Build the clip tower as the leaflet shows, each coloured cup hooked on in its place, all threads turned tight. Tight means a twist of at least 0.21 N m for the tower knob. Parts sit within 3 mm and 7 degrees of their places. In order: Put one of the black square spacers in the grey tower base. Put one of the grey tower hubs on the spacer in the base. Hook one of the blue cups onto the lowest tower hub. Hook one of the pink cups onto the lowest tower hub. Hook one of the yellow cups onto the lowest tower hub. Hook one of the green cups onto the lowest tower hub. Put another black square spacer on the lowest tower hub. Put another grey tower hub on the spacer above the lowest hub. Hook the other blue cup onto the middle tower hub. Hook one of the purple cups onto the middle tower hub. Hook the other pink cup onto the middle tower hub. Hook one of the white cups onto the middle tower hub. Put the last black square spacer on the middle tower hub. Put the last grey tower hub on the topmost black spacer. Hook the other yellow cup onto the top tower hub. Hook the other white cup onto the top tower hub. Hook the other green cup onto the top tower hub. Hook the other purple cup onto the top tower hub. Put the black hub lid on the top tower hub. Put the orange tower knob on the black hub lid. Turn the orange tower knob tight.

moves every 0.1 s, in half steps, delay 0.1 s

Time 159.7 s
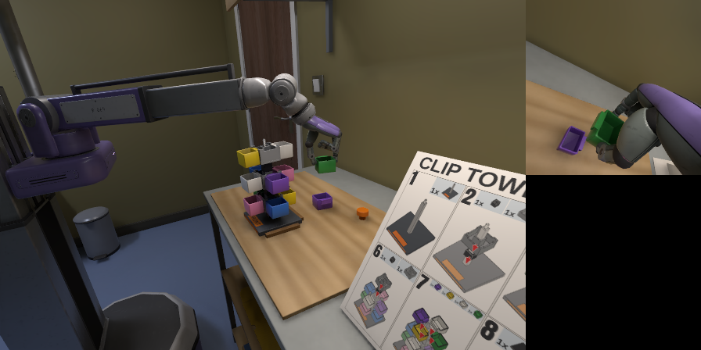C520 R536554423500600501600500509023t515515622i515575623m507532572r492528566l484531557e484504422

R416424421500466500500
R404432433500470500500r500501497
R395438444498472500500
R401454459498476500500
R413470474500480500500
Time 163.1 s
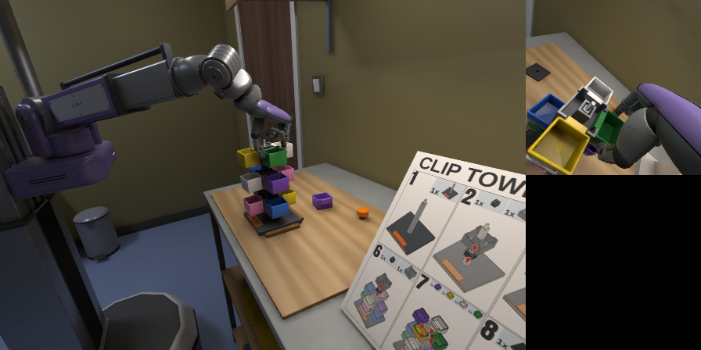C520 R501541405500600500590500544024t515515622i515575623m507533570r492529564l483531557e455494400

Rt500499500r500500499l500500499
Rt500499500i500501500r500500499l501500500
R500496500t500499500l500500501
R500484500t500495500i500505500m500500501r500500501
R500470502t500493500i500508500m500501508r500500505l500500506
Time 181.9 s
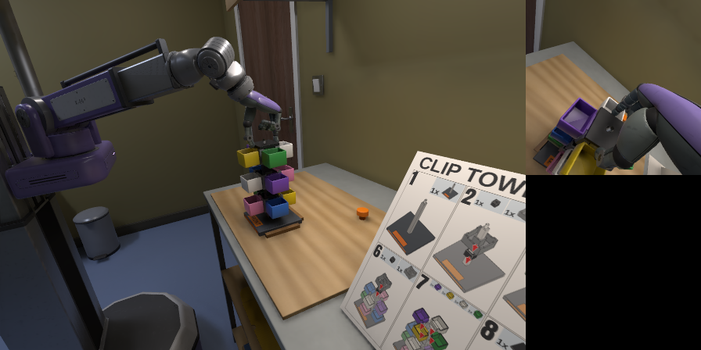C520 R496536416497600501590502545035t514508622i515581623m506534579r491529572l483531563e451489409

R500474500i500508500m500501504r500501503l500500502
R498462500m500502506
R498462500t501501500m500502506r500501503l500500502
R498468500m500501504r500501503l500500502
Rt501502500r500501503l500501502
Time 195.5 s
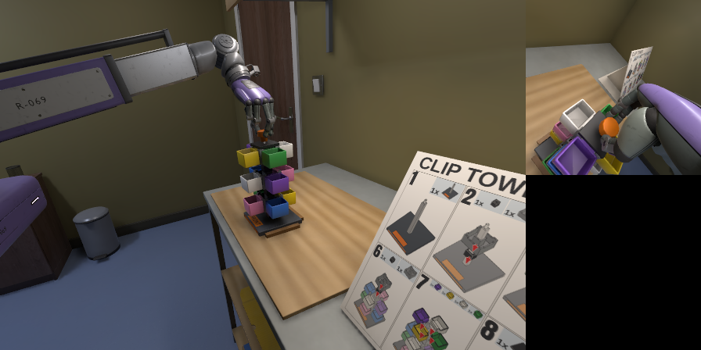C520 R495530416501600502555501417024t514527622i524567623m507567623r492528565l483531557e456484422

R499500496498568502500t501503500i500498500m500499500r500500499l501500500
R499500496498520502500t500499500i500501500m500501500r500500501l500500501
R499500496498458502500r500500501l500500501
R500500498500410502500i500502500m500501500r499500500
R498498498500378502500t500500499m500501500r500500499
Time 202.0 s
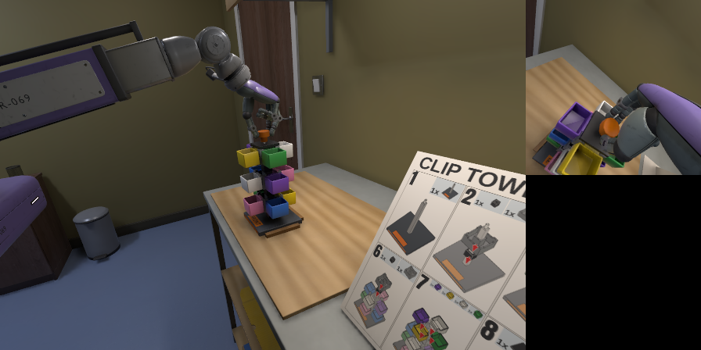C520 R495530416499600501589501545024t515527622i524566623m506566623r492529569l484531559e448485392

R499500496496632501500t502515496r500500496l500500499
R497500496496632501500
R498500498496634501500
R498500498496632501500
R498500498498628502500
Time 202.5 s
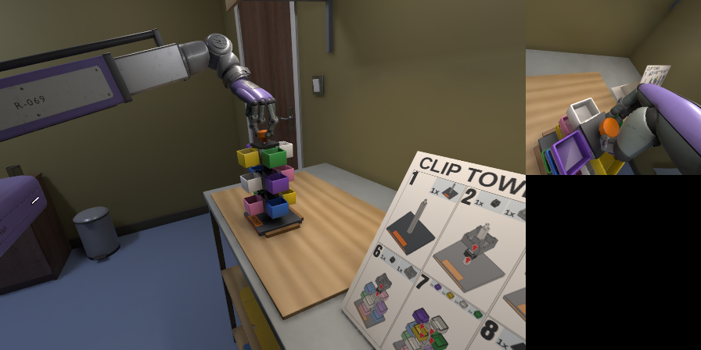C520 R495530416500600501574501433024t515527622i524566623m506566623r492528566l483531557e451484417

R498498498498614502500t501512497i499495499m500493498r500500498
R498498498499572504500t500504499i500498500m500498499r500500499
R498498498499522504500t500499500i500501500m500501500r500500501
R497500496500458502500r500500501
R498500498500410502500t501499500i500501500r500500499
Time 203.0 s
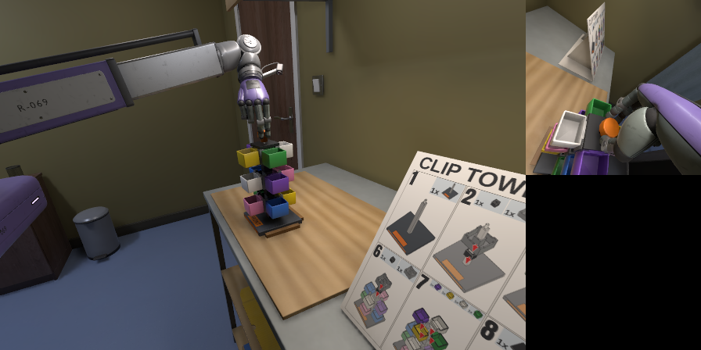C520 R495530416500600500511500401026t515526623i524567623m506567624r492528566l483531557e468484429

R498498498500378500500t500499500i500501500m500501500r500500499
R500498498500368500500t500497500i500503500m500503500
R500498498502368498500t500496500i500504500m500505500
R498498498502368500500t500498500i500503500r500501502l500500502
R497498496502366498500t500500499m500502500r500501506l499500505
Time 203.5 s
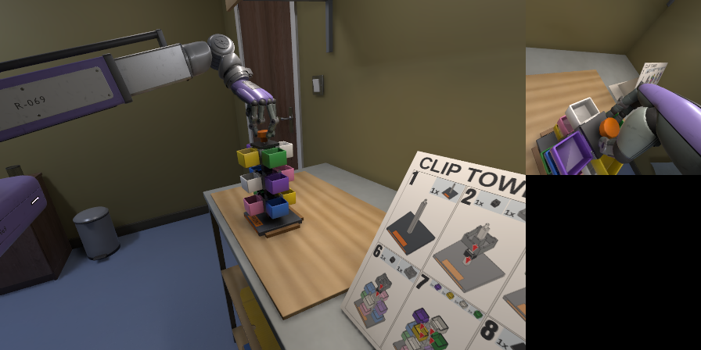C520 R495531416499600500585501447033t515522623i524570623m506571624r492528566l484531557e450485414

R500498498502366498500l499501509
R500496498504366497500t500501500m500499500r500500505l499501506
R500496498504368499500m500499499r499501503l500501504
R500496498504366499500r499501503l500500503
R500496498504366499500t500502500i500496500m500497500r499502504l500501506
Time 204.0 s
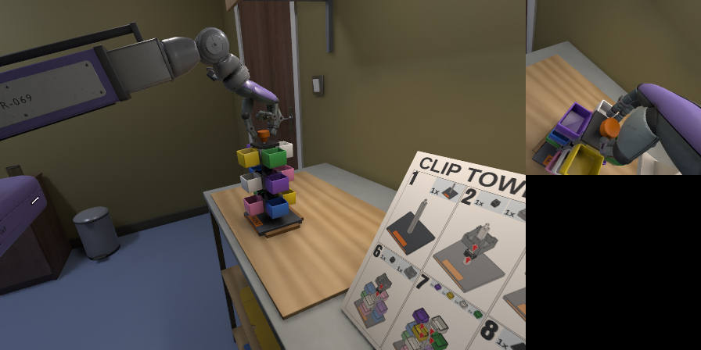C520 R495531416499600499587502550034t515523622i524572623m506572623r492529573l482532565e450485390

R500496498504374499500t500505500i500493500m500493500
R500496498504390499500t500508500i500493500m500490500r500501502
R500498498504430501500t499507500i500492499m500494500
R500498498502468502500t499504498i500496499m500499499
Rt499510497i499495499m500497498r500499497l501500499
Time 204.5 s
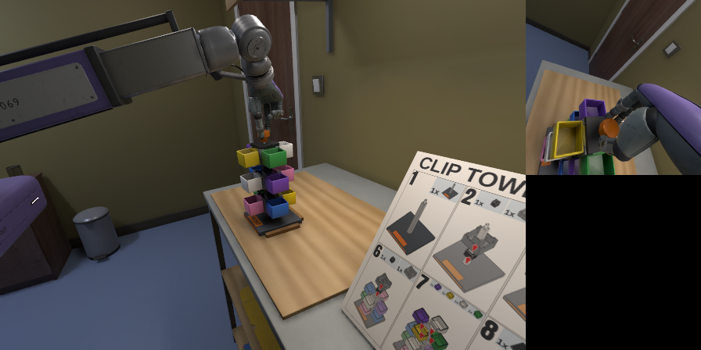C520 R495530416500600500517500599026t516525623i524566623m506566624r491531579l482532570e471485381

Rt500515495i498493499m500494497r500499496l501499496
Rt500513496r500499496
R500498498500522500500t500510497i499494499m500495498r500499496l501499496
R502498498500566500500r500499496l501499496
R501498496500604500500t500511497r500499496l501500496
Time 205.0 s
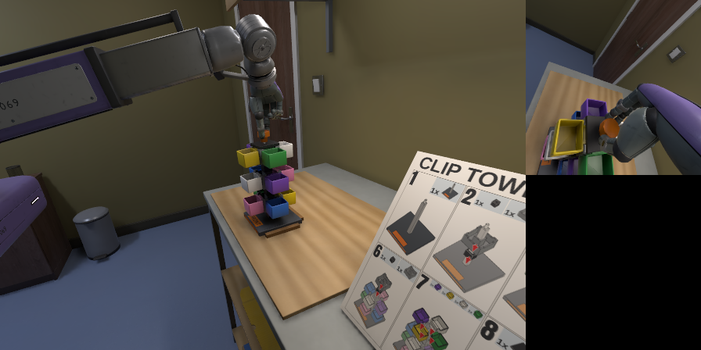C520 R495530416499600500514500599025t516526622i524565623m506566623r491530575l483531566e471485381

R501498496500624500500r500499496l501500496
R499498496498630500500t500513496r500499496l501500496
R499498496498632498500t500514496i499493499m500494498r500499496l501500496
R499498496498634498500t501514496m500493498r500499496l500500497
R499498496498632498500r500500496
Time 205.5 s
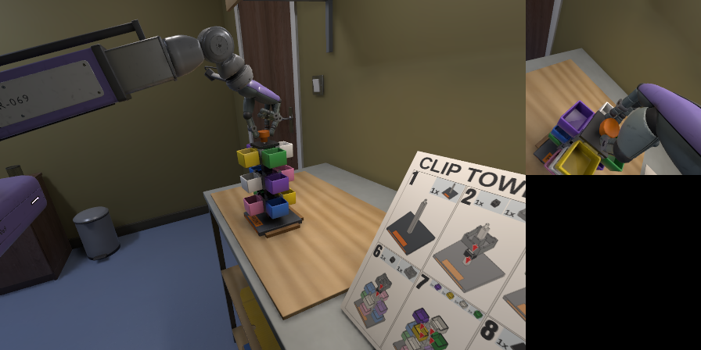C520 R495531416498600500590501544024t515526622i524565623m506566623r492529569l484531559e450485391

R499498496498634500500r500500496l500500499
R499498496498634500500
R499498496498636500500
R497498496498634500500
R497498496498628500500
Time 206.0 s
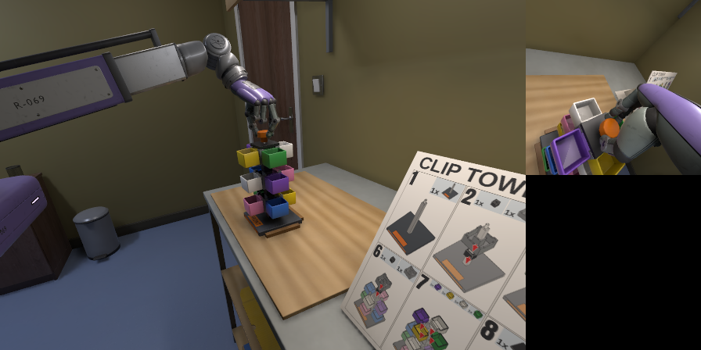C520 R495530416499600501580501439024t515526622i525564623m507566623r492528565l483531557e450485415

R497498496498622502500
R497498496498592502500t501507498i499497499m500497499
Rt500499500i500499500m500499500r500500501
R498498498500488502500i500501500m500501500r500500501
R498498498500430502500i500501500r500500499
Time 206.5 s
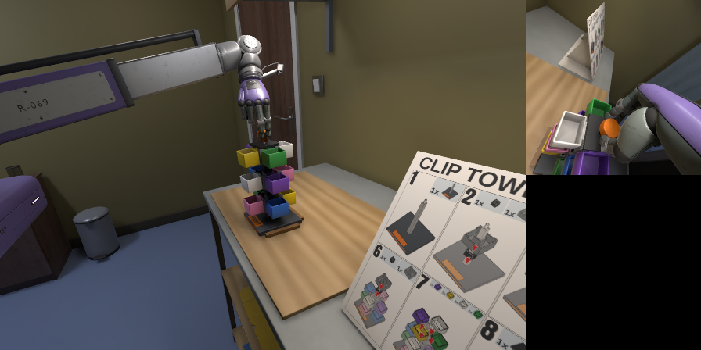C520 R495530415500600500508500400026t515525622i525564623m507567623r492528566l483531556e468484429

R498498498502390500500t500499500i500501500m500501500r500500499
R500498498502372500500i500501500m500501500
R500498498502366500500t500496500i500504500m500505500
R500498500502366498500i500504500
R498498498502364498500t500498500i500504500m500503500r500500502l500500502
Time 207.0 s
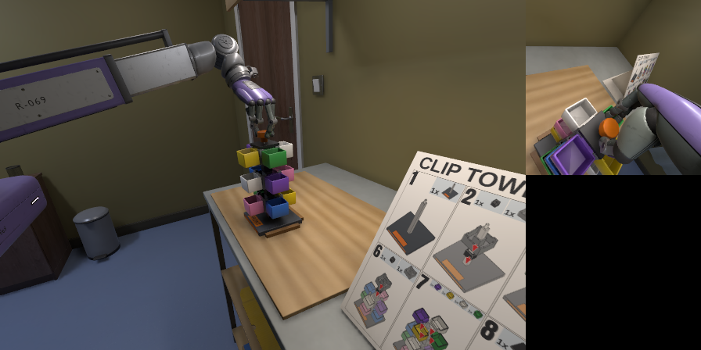C520 R495531416498600500577502436031t515523622i525567624m507569623r492528566l483531557e452484416

R500498498503364496500t500501500i499503500r500500503l500499505
R500496498504364497500t500502500r499502506l499501507
R500496498504366497500t500502500r499502506l500500507
R500496498504366497500i500500499r500501505l499501508
R502496498504366497500t500501500r500501503
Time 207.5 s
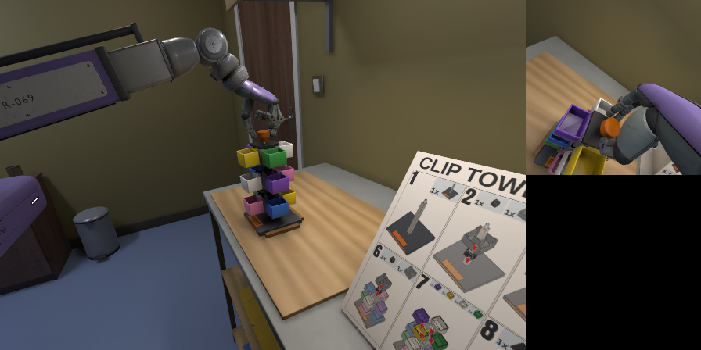C520 R495531416498600499592502540035t515522622i524572624m507572623r491530572l483531563e449485392

R502494498506372497500t500504500i500490500m499495500r500502504l500502506
R502494498506378499500t500507500i500491500m499492500
R500496498504408499500t500510500i500494500m500492500
R502498498502450500500t500500499m500494500
R500498498502482500500t499505498i499495499m500498499r500499499
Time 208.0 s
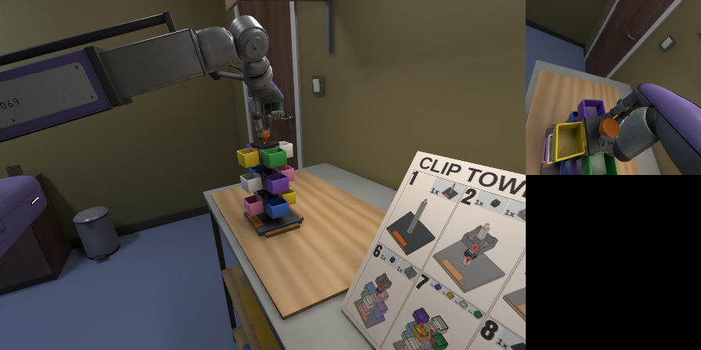C520 R495530416500600500517500599026t516526623i524566623m506566624r491532579l482532570e470485382

Rt499511496i499493498m500496497r500499496l500499498
Rt500517495i498491498m500494497l501499496
R500498498500508500500r500499496l502499496
R500498498500544500500r500499496l502500496
R499498496500586500500t499515496r500499496l502500496
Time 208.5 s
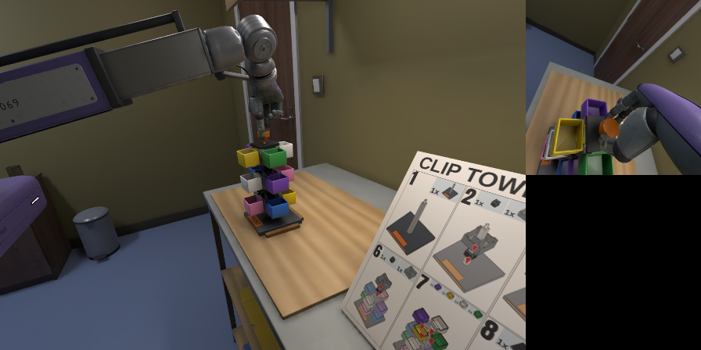C520 R495531416499600500511500599024t516526622i524565623m506566623r491531575l483531567e472485381

R499498496500618498500r500499496l501499496
R501498496500628498500t500514496m500493497r500499496l500499496
R501498496500634498500
R501498496500632500500t501514496r500499496l500500497
R499498496498634500500
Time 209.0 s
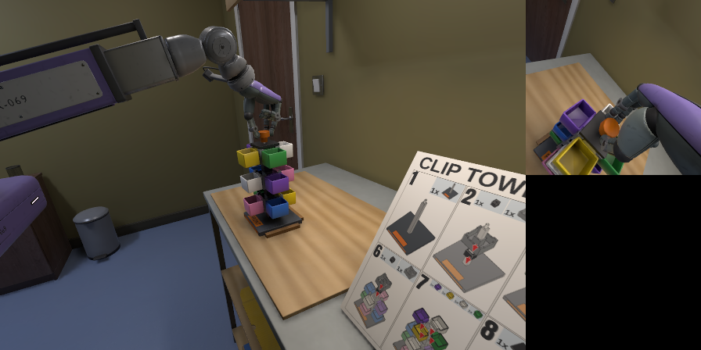C520 R495531416499600500584501554024t515527622i524565623m507566623r492529570l483530560e451485388

R499498496498634500500t501514496r500499496l501500498
R499498496498636498500r500500496l500501498
R499498494498636498500
R499498494498634500500
R499498496498632500500r500500497
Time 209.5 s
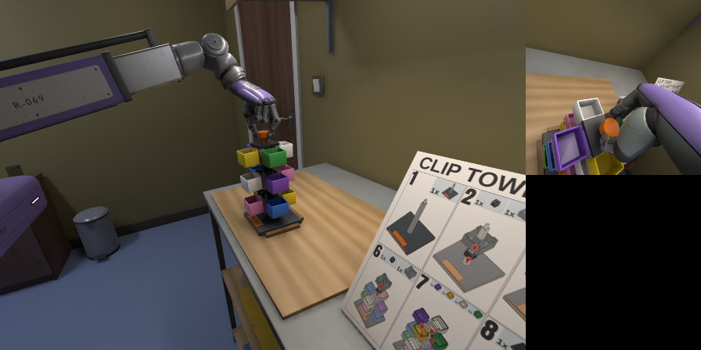C520 R495531416500600501586501448024t515527622i524565623m507566623r492529566l483531557e449485413

R497498496498628500500
R497498496498612502500t501511497i499493499m499495499r500500498
R497498496500572502500t501504499i500498499m500498499r500500501
R497498496500522502500t500499500i500501500m501500500
R497498496500458500500m500501500
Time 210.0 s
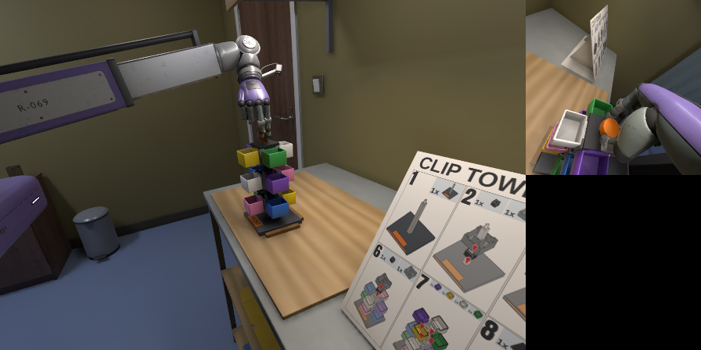C520 R495531415500600500509500400025t515526622i524565623m506567623r492529564l483531556e468484429

R500498498500408500500t500499500i500501500m500501500
R500498498500378500500i500501500m500501500
R500498498500366500500t500497500i500504500m500503500
R500498498502366498500t500497500i500504500m500503500
R498498498502364498500
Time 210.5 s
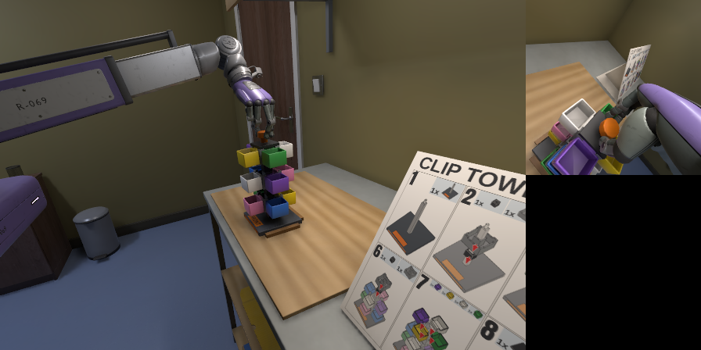C520 R495531415499600500569501428030t515523622i524568624m507569623r492529565l483531556e453485419

R500498498502366498500t500501500i500502500r500501504l500500502
R500496498502366498500r500501506l500500505
R500496498504364497500i499501500l499500507
R499496496504366497500r499502508l500500510
R502496498504366497500l500501509
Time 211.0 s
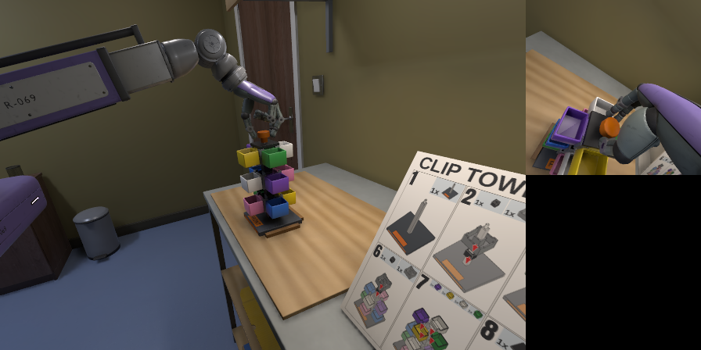C520 R495531416498600499596502529033t515523622i524572624m507571623r492530571l483531561e448485394

R502494498504368497500t500503500i500493500m499498500r499501505l500501507
R502494498506374499500t500506500i500490499m499494500
R500496498506390499500t500509500i500490499m500494500
R500496498504430499500t499501500i500497500m500494500
Rt499505498i499496499m500498499
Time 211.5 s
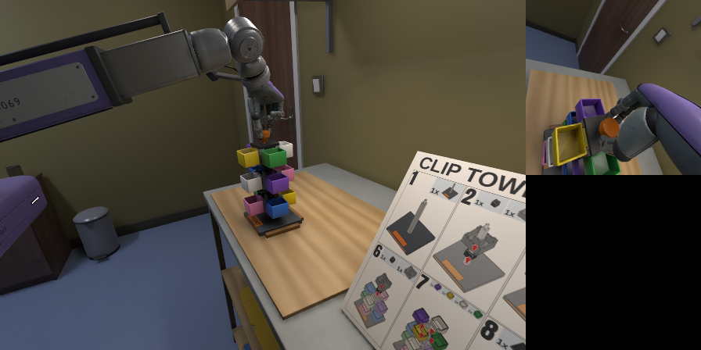C520 R495531416500600500524500597026t516526623i524566623m506567623r491531578l482532570e468485381

R500498498t500511496i499493499m500497498r501499497l501500498
Rt501515495i499492498m500495497r501499496l502499496
Rt500512497i499493499m500496498
R500498498500524500500t500511497r500499496l502499496
R500496498500566500500r500499496l501499496
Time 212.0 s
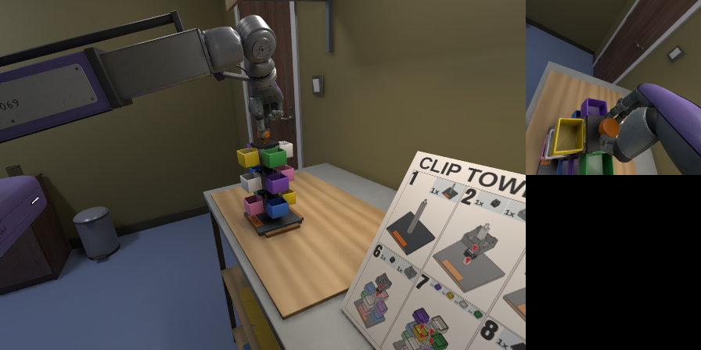C520 R495531416500600500511500599025t516526622i524566623m506566623r492530576l483531566e472485381

R500498498500604500500r500499496l501499496
R500498498500624500500i499493499r500499496l501500497
R500498498500632500500t502513496i499492498m500495498r500499496l500500497
R500498498500632498500t502514496i498491498m500494498r500499496
R499498496498634498500t503515495r500499496l500500498
